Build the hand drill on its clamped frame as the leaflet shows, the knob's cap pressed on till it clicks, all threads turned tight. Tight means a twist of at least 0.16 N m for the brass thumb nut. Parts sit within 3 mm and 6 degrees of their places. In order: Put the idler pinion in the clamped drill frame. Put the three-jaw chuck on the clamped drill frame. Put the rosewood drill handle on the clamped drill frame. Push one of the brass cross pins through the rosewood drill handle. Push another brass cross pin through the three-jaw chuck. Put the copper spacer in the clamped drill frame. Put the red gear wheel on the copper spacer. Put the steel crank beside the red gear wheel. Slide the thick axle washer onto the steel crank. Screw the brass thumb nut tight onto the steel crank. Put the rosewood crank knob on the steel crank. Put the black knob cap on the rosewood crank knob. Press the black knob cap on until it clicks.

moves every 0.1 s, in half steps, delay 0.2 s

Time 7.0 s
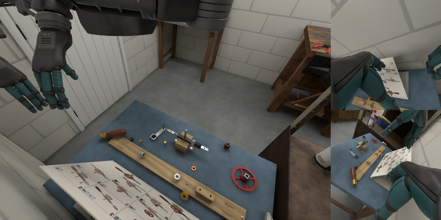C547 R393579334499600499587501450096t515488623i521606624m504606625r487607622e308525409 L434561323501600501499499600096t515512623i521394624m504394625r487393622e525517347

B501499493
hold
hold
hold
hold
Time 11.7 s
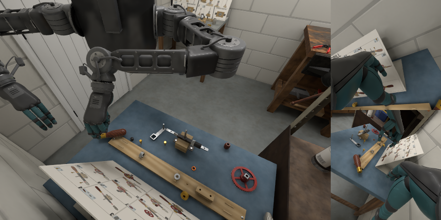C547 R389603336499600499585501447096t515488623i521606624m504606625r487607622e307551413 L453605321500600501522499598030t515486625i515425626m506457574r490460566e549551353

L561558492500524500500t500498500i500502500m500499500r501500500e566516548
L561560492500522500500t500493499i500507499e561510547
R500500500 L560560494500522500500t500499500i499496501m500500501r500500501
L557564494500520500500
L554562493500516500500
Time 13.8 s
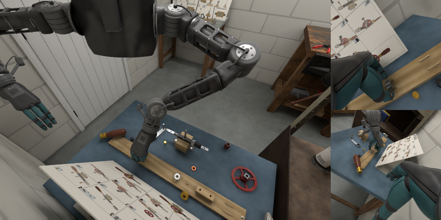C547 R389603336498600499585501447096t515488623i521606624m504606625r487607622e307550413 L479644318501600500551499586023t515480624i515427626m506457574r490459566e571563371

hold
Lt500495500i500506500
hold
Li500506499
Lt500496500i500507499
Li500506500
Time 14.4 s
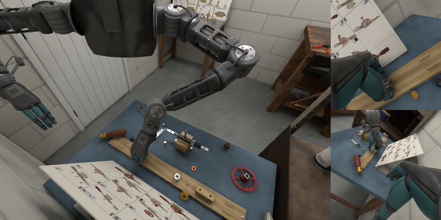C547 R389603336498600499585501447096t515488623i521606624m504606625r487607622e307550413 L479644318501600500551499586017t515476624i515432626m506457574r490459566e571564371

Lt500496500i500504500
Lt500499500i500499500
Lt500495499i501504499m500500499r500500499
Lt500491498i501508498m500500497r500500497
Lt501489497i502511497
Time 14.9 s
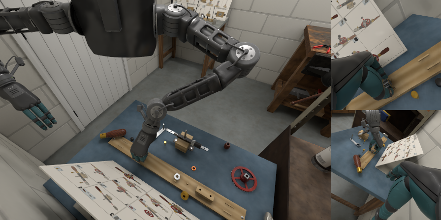C547 R389603336498600499585501447096t515488623i521606624m504606625r487607622e307550413 L479644318501600500551499586013t515474625i515436625m506457574r490459566e571564371

Li501510497m500500497r500500497
Lt501488497i501511497m500500497r500500497
Li501511497m500500497
Lm500500497r500500497
Lm500500497r500499497
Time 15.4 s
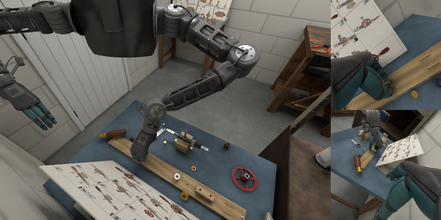C547 R389603336498600499585501447096t515488623i521606624m504606625r487607622e307550413 L479644318501600500551499586011t515473624i515438625m506456570r490459562e571564371

L500498500
L505488506501500499500m500500497r500499497
L514476517504500499500
L530474541514500492500m500500497r500499498
L544482562528500483500
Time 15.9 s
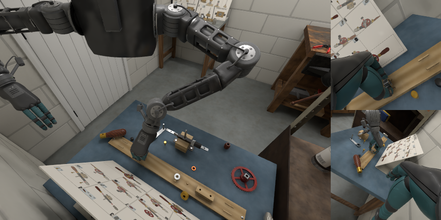C547 R389603336498600499585501447096t515488623i521606624m504606625r487607622e307550413 L480643319501600501551499586011t515473624i515438625m506456566r490458558e572563372

L554488576540500476500
L557490578549500471500m500499499r500499499
L555490580548500472500
L553492574539502477500e508480509
L545498554526500487500
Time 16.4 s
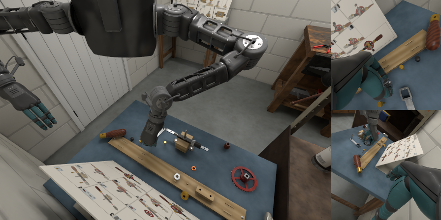C547 R389603336499600499585501447096t515488623i521606624m504606625r487607622e307550413 L492638337519593530548464580011t515473624i515438625m507456563r490457556e576556376

L533504532
L518506513503500497500
hold
hold
hold
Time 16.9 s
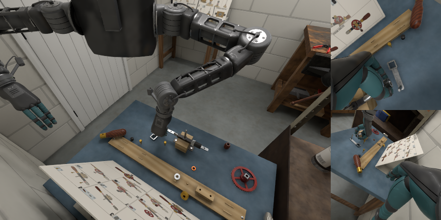C547 R389603336499600499585501447096t515488623i521606624m504606625r487607622e307550413 L501638348526586544544449574011t515473624i515438625m507455563r490457555e579555379

L501500499
L501502499500500497500
L504500496
L507500493499500499500
L510500493
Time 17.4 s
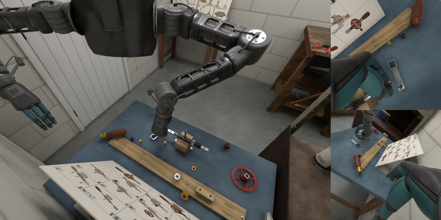C547 R389603336498600499585501447096t515488623i521606624m504606625r487607622e307550413 L501638348527586544544449574011t515473624i515438625m507455563r490457555e579555379

L512500495
hold
hold
L500500497
hold
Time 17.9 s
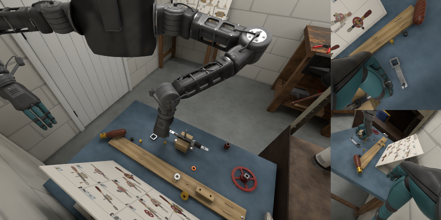C547 R389603336498600499585501447096t515488623i521606624m504606625r487607622e307550413 L503638347527586543544449574011t516473624i515438625m507455563r490457555e579554380

L502500496
L512500492
L523500484
L532500479
L531500477501500501500
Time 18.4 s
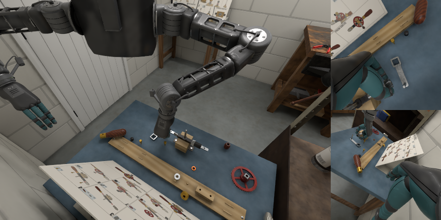C547 R389603336498600499585501447096t515488623i521606624m504606625r487607622e307550413 L506638345528586543544449574012t516474624i515438625m507455563r490457555e580554381

L529500478
L529498478
L528498480
L525500482
L519500485
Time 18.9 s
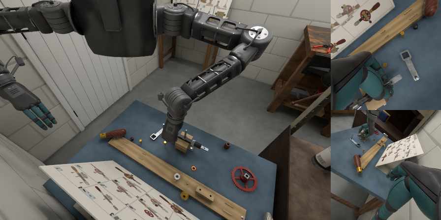C547 R389603336499600499585501447096t515488623i521606624m504606625r487607622e307550413 L513638341527586544544448574012t516474624i515439625m507455563r490457555e582554384

L512500489
L506500495
hold
hold
Lt499490498i501506498
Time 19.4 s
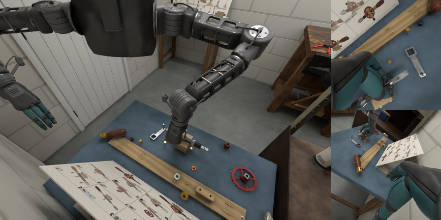C547 R389603336498600499585501447096t515488623i521606624m504606625r487607622e307550413 L516638339527586544544449574012t516475624i516439625m507455563r490457555e583553386

Lt500497499i501502499
Lt500501500i500499500
Lt500503500i499497500
Lt499504500i499495500
Lt499504500i500491500m500501505r500502504
Lt499503500m500501504r500503506
Lt499499500m500501509r500502507
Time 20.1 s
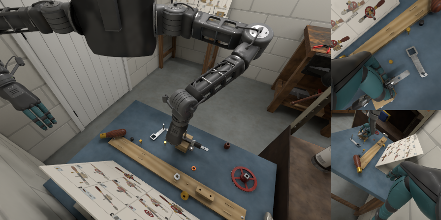C547 R389603336498600499585501447096t515488623i521606624m504606625r487607622e307550413 L516638338527586544544449574018t516479624i515435625m507455563r490457556e583553386

Lr500501506
Lt499497500m500500506r500500505
hold
Lt500499500
hold
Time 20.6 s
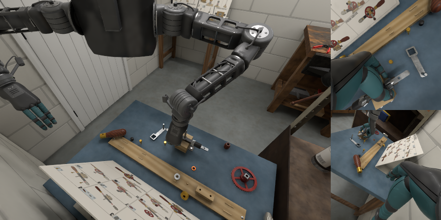C547 R389603336498600499585501447096t515488623i521606624m504606625r487607622e307550413 L516638339527586544544449574020t515478625i516429625m507457573r490459566e583553386

hold
L496488493
L491472484t500504500i499496501
L480464458t500516500i499484501
L476470433t500522500i500478500e471490451
L492474415497500500500e469488452
